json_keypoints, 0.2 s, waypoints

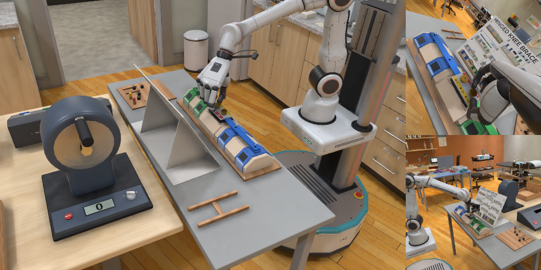R 556 -55 94, 0 0 -100, 84 54 0, 16, tips 19 39 155, 31 90 157, 9 63 99, -14 59 88, -30 58 79. Base. Camera 1108 1013 825, -34 -73 -59, -91 41 2
{"arm": {"points": [555.8, -55.0, 214.0, 541.0, -64.9, 94.0, 571.0, -45.8, 94.0], "thumb": [18.9, 39.4, 154.6], "index": [30.6, 89.6, 156.7], "middle": [9.3, 63.0, 98.9], "ring": [-13.8, 59.4, 88.2], "little": [-30.4, 57.8, 79.2]}, "base": [0.0, 0.0, 0.000]}

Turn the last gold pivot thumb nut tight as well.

{"arm": {"points": [556.0, -55.0, 214.1, 544.5, -62.7, 94.1, 567.7, -48.0, 94.1], "thumb": [6.9, 45.4, 153.6], "index": [41.6, 83.6, 155.7], "middle": [9.3, 63.0, 99.0], "ring": [-13.9, 59.4, 88.3], "little": [-30.1, 57.9, 79.2]}, "base": [0.1, 0.0, 0.000]}
